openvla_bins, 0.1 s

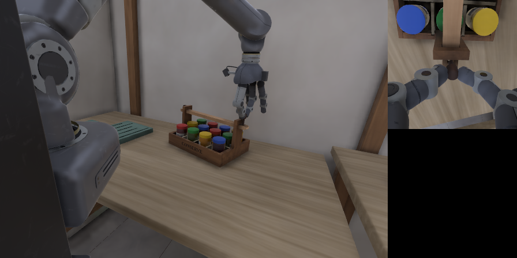R 189 -62 709, 0 92 39, 68 -28 67, 10, tips 0 -17 175, 30 94 176, 0 16 178, -30 96 176. Base. Camera 364, 5 -94 -33

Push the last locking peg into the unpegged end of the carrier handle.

128 131 129 128 128 128 0 128 128 128 128 128 128 128 128 128 128 128 128 128 128 128
